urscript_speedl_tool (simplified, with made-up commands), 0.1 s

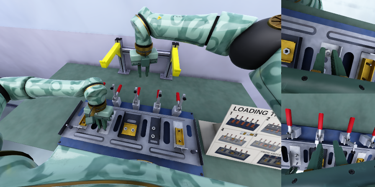R 14 314 370, 1 100 1, 99 -1 17, 24. L -188 464 158, -7 94 -34, -98 -1 17, 15. Base. Head 10 52. Camera 589, 0 79 62, 100 0 0

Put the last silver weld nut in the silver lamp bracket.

right: speedl(in_tool([0.000, 0.000, 0.000, 0.00, 0.00, 0.00]), a=5)
right: rq_move(200)
left: speedl(in_tool([-0.009, 0.009, 0.045, 0.02, 0.09, 0.01]), a=5)
left: rq_move(255)
set_base([0.000, 0.000, 0.00])
set_head([0.00, 0.00])
